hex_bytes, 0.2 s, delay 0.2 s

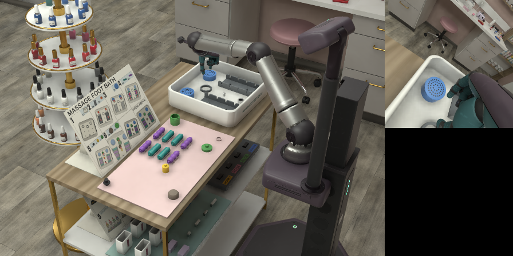R 71 1359 2283, 1 100 0, 57 -1 82, 27, tips 15 18 124, 15 76 126, 6 43 74, -10 40 66, -21 39 60. Base. Camera 1474, 0 60 80, 100 0 0

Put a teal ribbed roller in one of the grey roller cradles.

7DE6027FD7F8804631CA77FD8318008008008008008008008007F380B800800800800800800
